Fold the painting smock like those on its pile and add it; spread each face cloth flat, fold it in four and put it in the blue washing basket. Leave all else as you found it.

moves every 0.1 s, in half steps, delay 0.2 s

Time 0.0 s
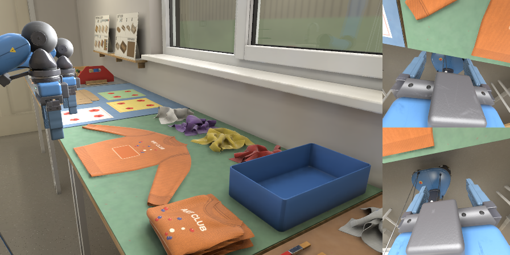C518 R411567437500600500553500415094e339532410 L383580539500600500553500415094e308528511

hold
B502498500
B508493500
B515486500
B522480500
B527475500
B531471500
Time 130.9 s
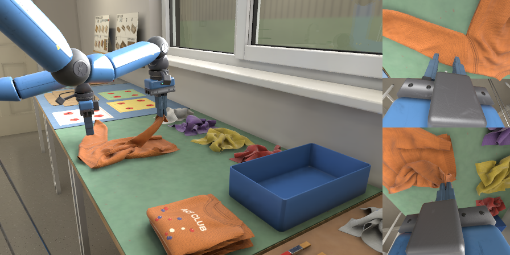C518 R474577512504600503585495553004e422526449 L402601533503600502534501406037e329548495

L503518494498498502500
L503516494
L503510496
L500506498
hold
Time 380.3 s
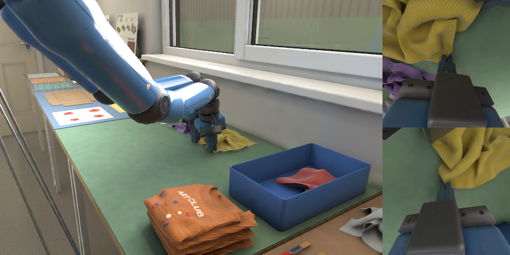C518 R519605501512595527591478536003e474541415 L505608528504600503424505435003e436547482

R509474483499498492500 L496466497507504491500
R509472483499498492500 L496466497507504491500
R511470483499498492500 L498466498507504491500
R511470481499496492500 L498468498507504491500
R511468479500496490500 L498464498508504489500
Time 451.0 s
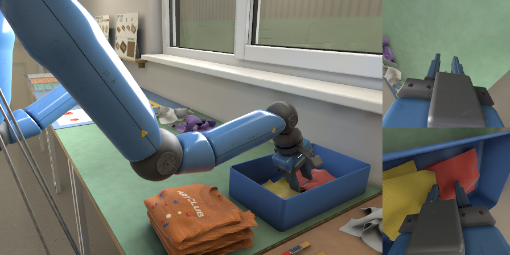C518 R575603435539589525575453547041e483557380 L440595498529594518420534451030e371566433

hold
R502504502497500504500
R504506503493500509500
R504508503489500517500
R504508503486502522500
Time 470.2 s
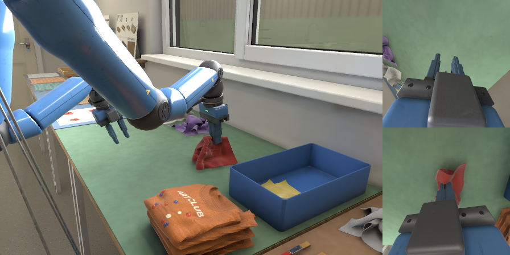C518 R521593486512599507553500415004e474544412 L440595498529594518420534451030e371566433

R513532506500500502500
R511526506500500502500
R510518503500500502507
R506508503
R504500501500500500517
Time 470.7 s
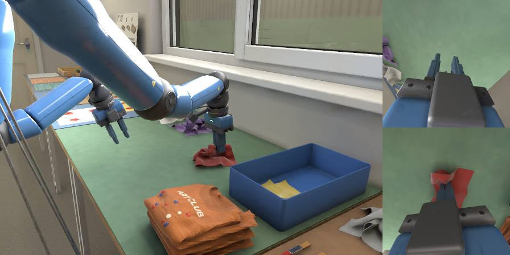C518 R524602487509599506553500415004e478539415 L440595498529594518420534451030e371566433

R502498500500500498500
R502498500500500498513
R500496500500500498500
R500494500
R500484498503498496500
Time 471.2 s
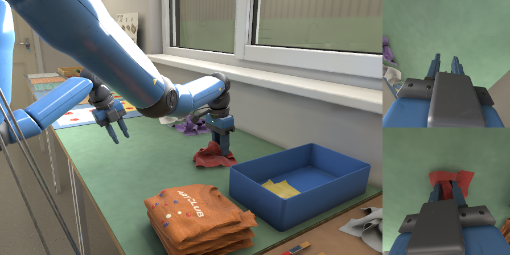C518 R525602488509599506552500415030e479538416 L440595498529594518420534451030e371566433

R503470494
R503458490501496494500
R503450490501494492500
R504454488503492494500
R506464485503492494500
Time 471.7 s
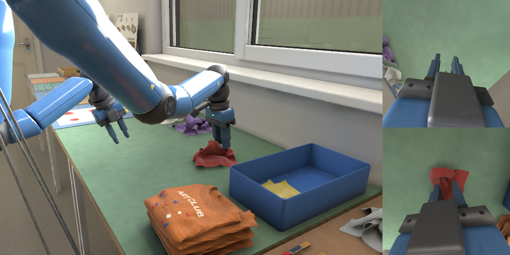C518 R526595486513599508555499416030e477541414 L440595498529594518420534451030e371566433

R505480479503488494500
R502490472503482496500
R500494462503476496500
R499494453503470494503
R498496445501466496500
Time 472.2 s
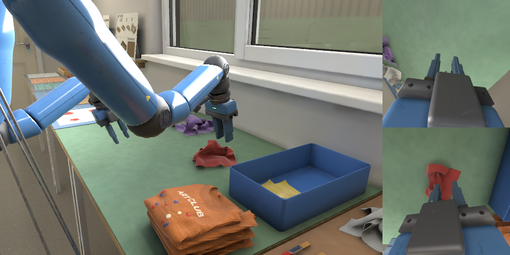C518 R527588480517598513565499424030e475546408 L440595498529594518420534451030e371567433

R497498441501464496504
R497498441503464496500
R495498443503464496500
R494498448501468496500
R495498455500474498500
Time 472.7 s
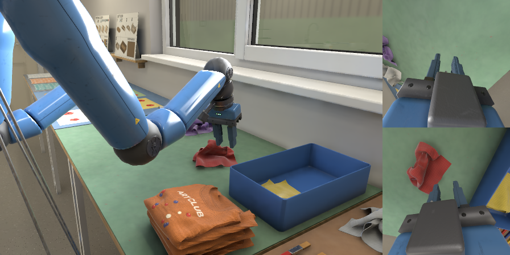C518 R526587465515597521586497450034e471556395 L440595498529594518420534451030e371567433

R497498469500480498500
R499500480500486498500
hold
hold
R500500500
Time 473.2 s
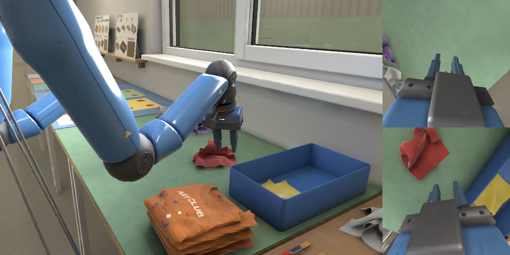C518 R525586455513596525595495468034e469561386 L440595498529594518420534451030e371566433

hold
R498500500
R491502505498498500500
R482504513496496499500
R470510522492494499500
R459514530490492498500
R454516533488492500500
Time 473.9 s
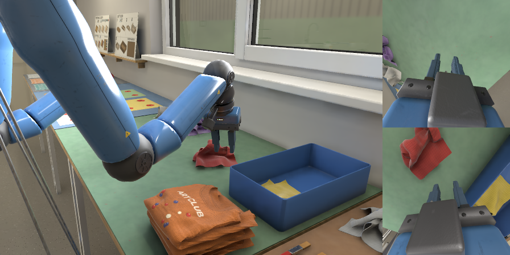C518 R524587456513596524595495469034e468561387 L440595498529594518420534451030e371566433

R454518535488492500500
R461520532488492500500
R467520527490492500500
R474520522490494502500
R483520520488496502500
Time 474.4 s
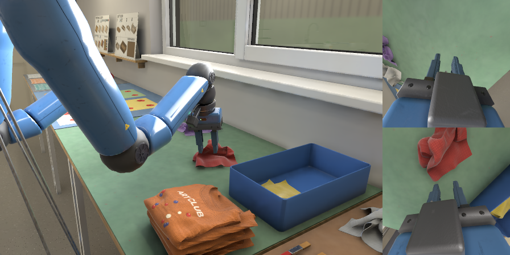C518 R512592466512598513597491478034e465559393 L440595498529594518420534451030e371566433

R487522516488496502500
R488524514489498504500
R490524511491498505500
R495524507491498505500
R497526504495500505500
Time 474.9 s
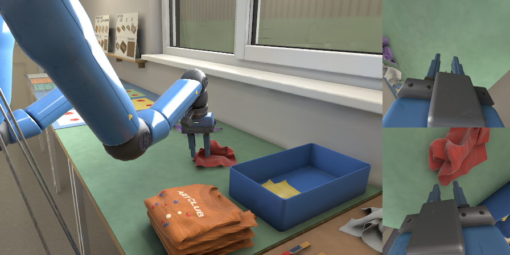C518 R507598471509600502598491483034e465555400 L440595498529594518420534451030e371566433

R500528502499500506500
R502524500501500504500
R500518500502500502500
R500510500502500502500
hold
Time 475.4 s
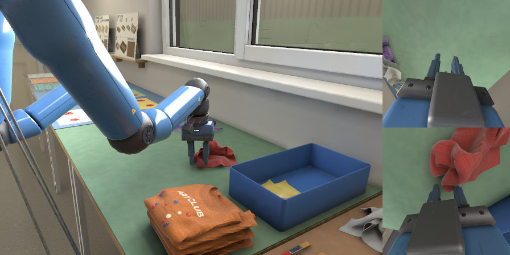C518 R506606472504600499599495484034e467553402 L440595498529594518420534451030e371566433

hold
hold
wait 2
R500502500
R500504500
R500504500
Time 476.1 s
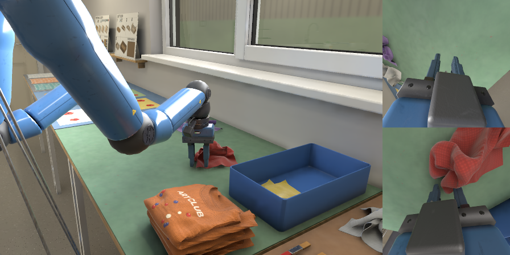C518 R506607472503600499599497484034e467554402 L440595498529594518420534451030e371566433

R500502500500500500493
hold
hold
hold
hold
R500502498
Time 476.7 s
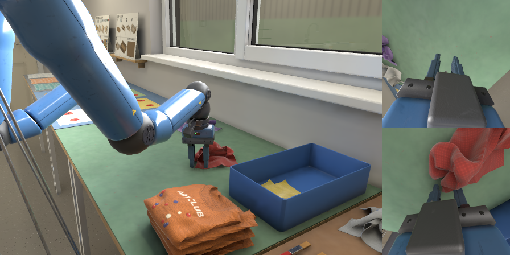C518 R506608472503600499599497484032e467554402 L440595498529594518420534451030e371566433

R500502498500500500492
R498502500
R498504500
hold
R500504500500500500493
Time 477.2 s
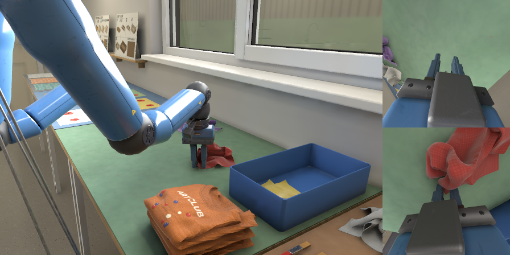C518 R506608472504600499599496484020e467554402 L440595498529594518420534451030e371566433

hold
hold
hold
R498504500500500502495
hold
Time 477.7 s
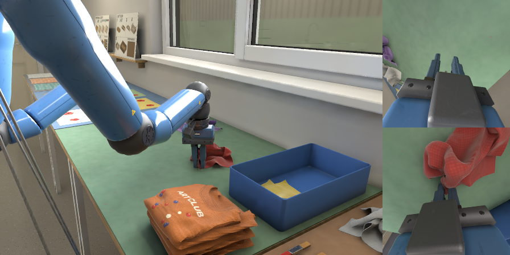C518 R506608472504600500599496483013e467554402 L440595498529594518420534451030e371566433

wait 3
R500504500
hold
hold
R500502500
hold
R500504500498500500495
hold
R498504500500500500500
hold
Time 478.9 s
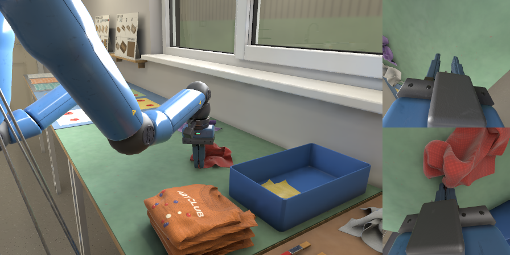C518 R506608472503600499599496483007e467554402 L440595498529594518420534451030e371566433

R500504498
hold
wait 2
R500498498500498500500 L504500501498496500503
R503494496502496498500 L508500499498492500500
R507486495506494499500 L514498498496488499500
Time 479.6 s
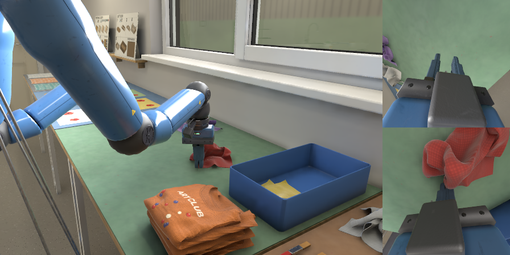C518 R506608472504600499599496483003e467554402 L440595498529594518420534451030e371566433

R507480493508492499500 L520496499494484499500
R507480491509490497500 L527496498492478497500
R508484489507490497500 L531498497490474497500
R512488486506488499500 L533498497488470498500
R515492484506484499500 L535498497488468498500
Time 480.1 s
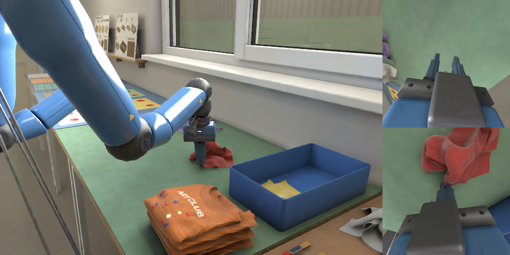C518 R508604471505600505599495490003e466556398 L445594498528594518428532439033e374567437

R521494483507480497500 L537496498490468498500
R523496479505478497500 L537496496490470498500
R526496476505476497500 L535498495490470497500
R530496474507474497500 L533500495490470498500
R531496472506474499500 L531500495490472498500
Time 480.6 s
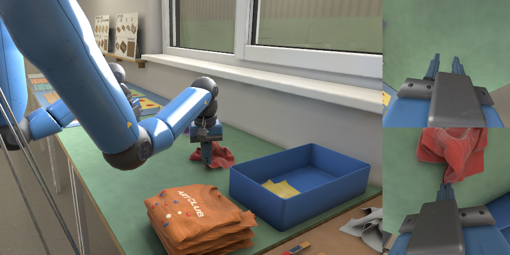C518 R512602467506599512600494504003e466558393 L454594497524596516448527419033e381569445

R533496473505474497500 L531500493492474499500
R530496474505474497500 L534500491492472499500
R528496476505476497500 L536500491490470498500
R525498480502480498500 L538502490490468500500
R519500483502482498500 L540502488492466501500
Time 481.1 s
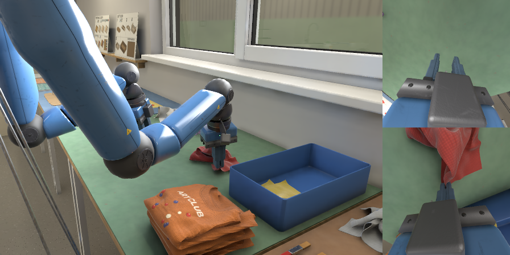C518 R521601459504598519595490530003e468560388 L464594495521597514475519405033e388569450

R514500488502486498500 L540502488490466500500
R509500491 L540502488490466500500
R505498497500498500500 L540504488490464500500
R500498500500498500500 L540504488490464500500
L539502486490466500500
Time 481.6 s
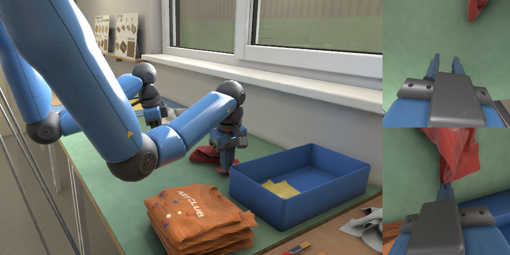C518 R526600454503598521590488543003e470560386 L475594492517598511507510401033e399568455

L539502486492468501500
L538504488492468499500
L536504487492470499500
L532502487492472501500
L530502490492474501500
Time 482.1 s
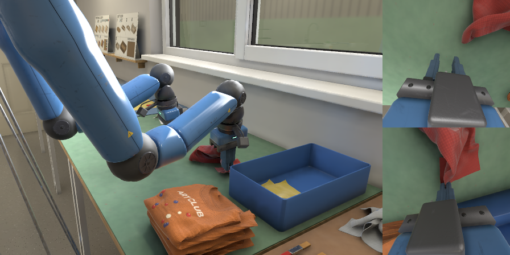C518 R526600454503598521589488544003e470560386 L486596489513599507539502408033e409566458

L528504492494476499500
L524502491496480499500
L520500491496484501500
L517500493496486499500
L511502496496490499500
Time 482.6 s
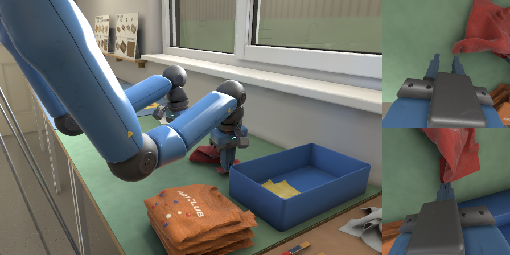C518 R526600454503598521589488544003e470560386 L494597486511599504559497419033e416564459

L506500499
L502500500500498500500
hold
hold
L509504497498504502500
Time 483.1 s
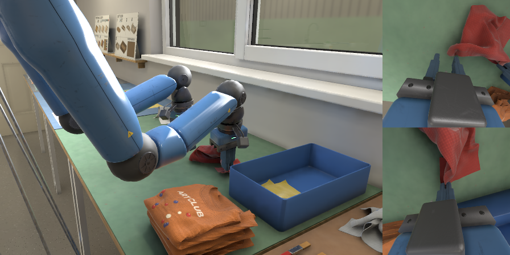C518 R526600454503598521589488544003e470560386 L497597485510599503566495425033e418563460

L517508495497508504503
L519514495497512506500
L519518495497512506500
L513520496497510506500
L506520499497506506500
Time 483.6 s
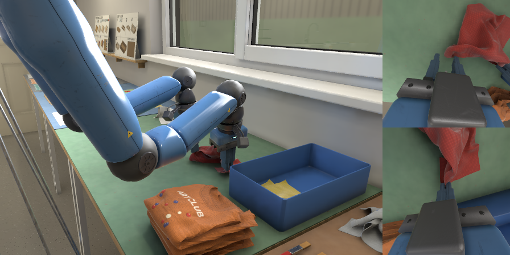C518 R526600454503598521589488544003e470560386 L500599484508600500562495422033e422561460

L504522501497504504500
L504522501497504504500
L502518500
L502512500500500502500
hold
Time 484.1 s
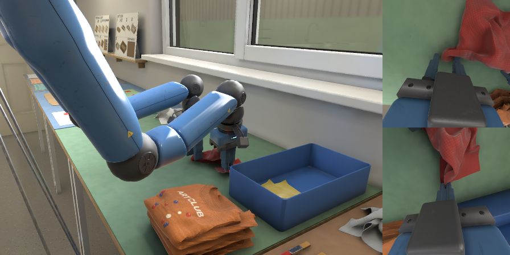C518 R526600454503598521589488544003e470560386 L502605484503600497557496418037e425559461

hold
hold
hold
L500502500
L500504500
hold
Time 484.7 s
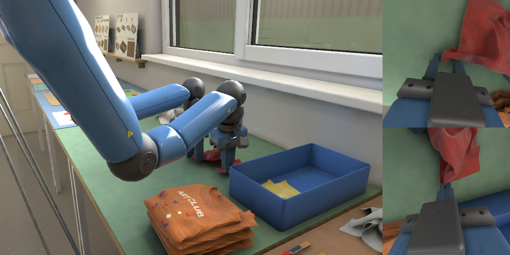C518 R526600454503598521589488544003e470560386 L502607484502600497557497418036e426559462

L498502500500502500492
hold
hold
L500498500
hold
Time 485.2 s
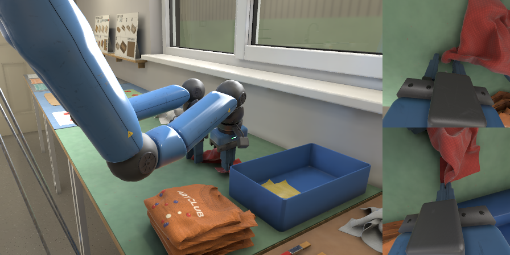C518 R526600454503598521589488544003e470560386 L502608484502600497557497418033e426559462

L500502500
L500504500500500500492
hold
hold
L500502500
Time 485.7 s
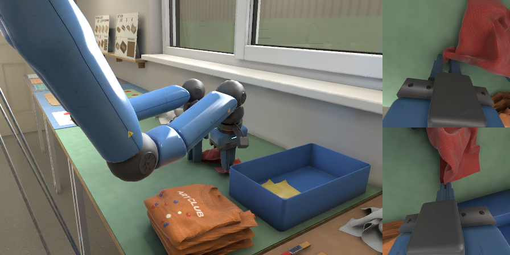C518 R526600454503598521589488544003e470560386 L502608484502600497557497418021e426559462

L500504500500500500493
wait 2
L500506500
L500506500500498500494
hold
L498506500500500502500
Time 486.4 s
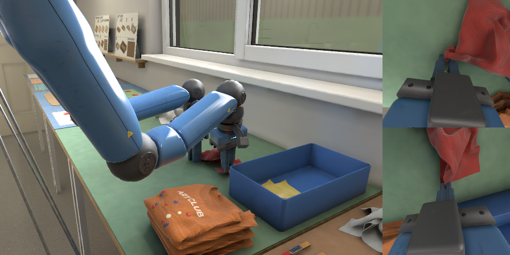C518 R526600454503598522589488544003e470560386 L503608484502600497557496418014e426559462

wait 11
L498504500
hold
L500506500
hold
hold
hold
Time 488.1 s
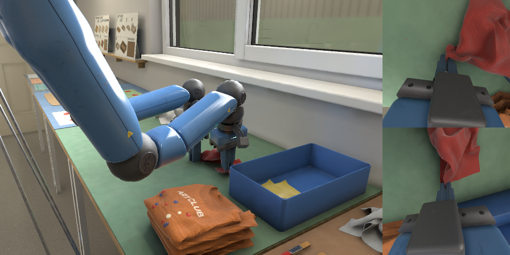C518 R526600454503598522589488544003e470560386 L503608484502600497557496418007e426559462

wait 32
L498508500
hold
L498506500
hold
hold
hold
R500498500500500498500 L498502500500504500500
R500494500501500496500 L498494502502508498500
R500490500501498494500 L499486504507512495495
R500486500501498492500 L499476504509518493500
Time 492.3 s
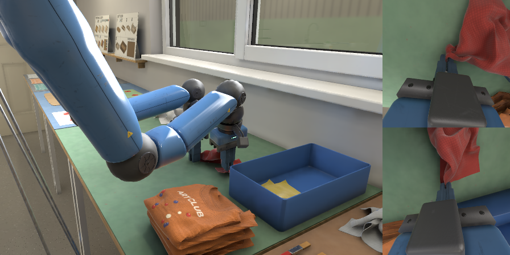C518 R526600454503598522589487543003e470560385 L502608484502600497556496417007e426559461

R500484498501498492500 L497472504511520494500
R500482498501500492500 L495474503511520494500
R500482500501500492500 L497476506509522495500
R500482502501498492500 L497476508509524495500
R498484502501498492500 L497476510509524495500
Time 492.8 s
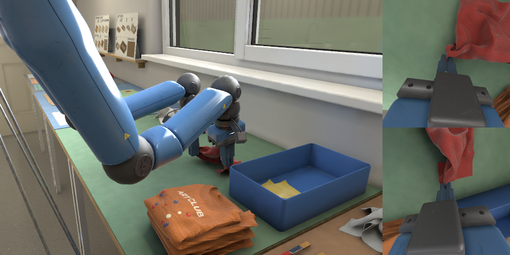C518 R526596454510597523588481544003e468561384 L502602485508600505542501409004e422561460

R498482500501498492500 L497476510509524495500
R498480500499498492500 L494474511511526496500
R498478500499500492500 L494474511511528496500
R498478500502500490500 L494476511511530496500
R498478500502498490500 L494476513511530496500
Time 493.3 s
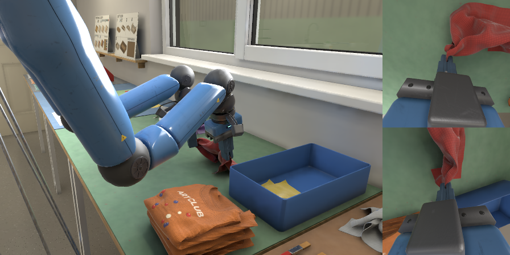C518 R526591454517596523585474545003e466562384 L501595487515598511519508402004e420562459

R496478501501498492500 L494474513511530496500
R496478501499498492500 L494474513511530496500
R498478500499498492500 L494476513510530498500
R498478500501500492500 L494478513510530498500
R496480501501500492500 L494478511510528498500
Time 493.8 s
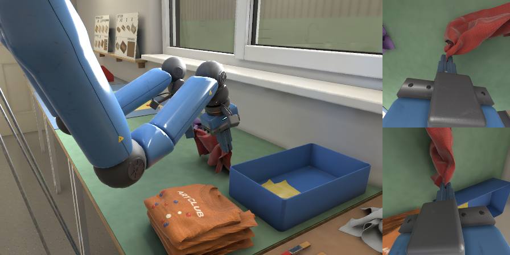C518 R525585455525594524582467546003e464562384 L499588491523596515491518402004e416564459

R496480501501500492500 L494476511512526498500
R498480502501500492500 L494476511512526498500
R498480502501500492500 L494476511512526498500
R498478502501500492500 L494476511514528498500
R496478499501500492500 L494476513516528498500
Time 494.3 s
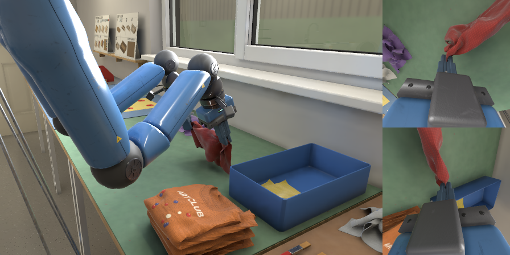C518 R524579455531592525579460546003e463563384 L498582494529594519466528410004e414564459

R496478501501500492500 L492476513516528498500
R498478502501500492500 L492474511518530499500
R498478502501500492500 L494474511518528499500
R496480501501500492500 L494476511516526500500
R496480501503500492500 L494478511516524500500
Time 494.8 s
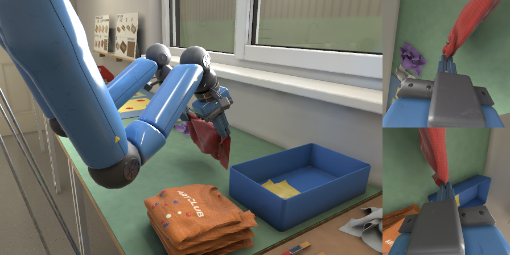C518 R523573455538589526576454545003e462563384 L496575498537590524444542428004e412565459

R498482500503500494500 L495480509514522498500
R498486500501500494500 L495484507512520500500
R498488502 L495486507510516500500
R498492500501500496500 L497490506508510499500
R500494500 L497494504506506499500
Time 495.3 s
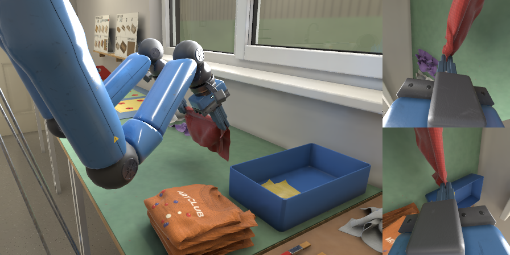C518 R523569455544586528573448545003e461563384 L494569501543586527430551449004e410566459

L498496502502504500500
hold
hold
hold
hold
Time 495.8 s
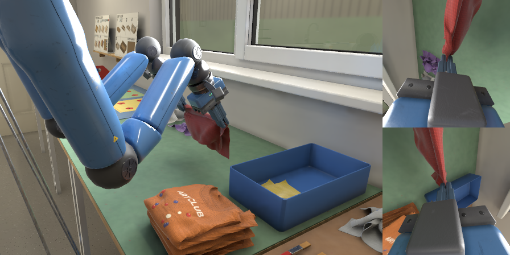C518 R522567456545585528572447544003e460563384 L494568501545585528428553455004e409566459

hold
hold
hold
hold
hold
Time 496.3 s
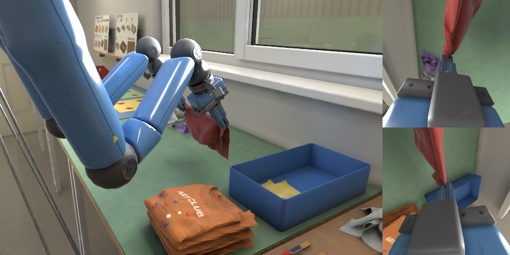C518 R522567456545585528572447544003e460563384 L494568501545585528428553455004e409566459

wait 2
R500494502 L502498502
R501490506500500498500 L504496503
R500484510503500496500 L505492505502500498500
R500478516503500496500 L507490505
R499472522503500494500 L509486505502500498500
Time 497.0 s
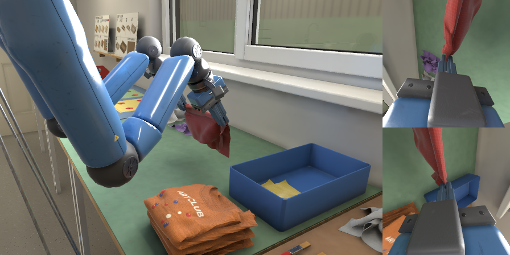C518 R523566457546584528572446544003e461563385 L495567502545585528428553455004e410566459

R500468526503500494500 L511484508501500496500
R499462530505500493500 L513482508501500496500
R499460532505498493500 L513482508503500496500
R499456532505498493500 L513482508
R499456532505500491500 L513482508503500496500
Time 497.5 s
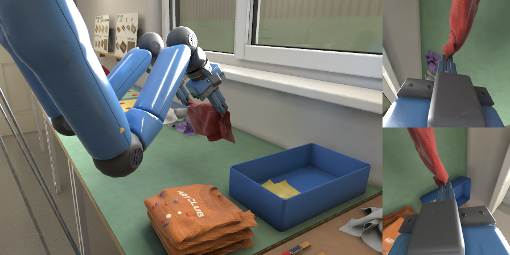C518 R523558463550581531569442542003e462561391 L497564504547583529429555456004e413564461

R499456532505500491500 L513482510
R499456530505500493500 L513484508
R500460528505500493500 L511486508500502498500
R500462526503500492500 L509488505503502496500
R499466522503500494500 L505492505
